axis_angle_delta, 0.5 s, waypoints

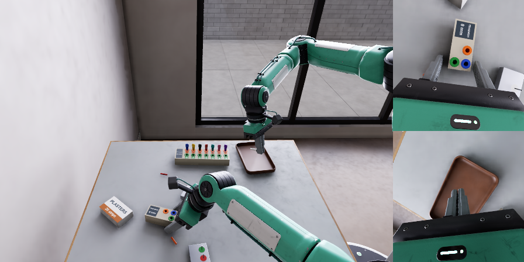R 447 -314 54, -18 20 -96, 76 65 -1, 2. L 775 -66 18, 54 -22 -81, -37 -93 1, 62. Base. Camera 769 454 688, -9 -82 -57, -99 10 1

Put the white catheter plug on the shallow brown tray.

right position: 0.0 0.0 -1.0; gripper: 0.0
left position: -1.4 0.6 2.0
base: 0.0 0.0 0.0
